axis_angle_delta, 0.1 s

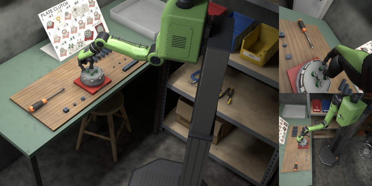R 542 -181 972, -6 -11 -99, 99 8 -6, 5, tips 8 33 123, 22 60 125, 7 45 76, -10 41 68. Base. Camera -66 1321 2317, 15 -71 -69, -97 -24 4

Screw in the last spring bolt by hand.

position: 0.0 -0.1 0.0; rotation: 0.38 -0.92 -0.06 0.1; gripper: 0.8; thumb: -0.3 -0.2 0.1; index: 0.4 0.2 0.0; middle: 0.0 0.0 0.0; ring: 0.0 0.0 -0.1
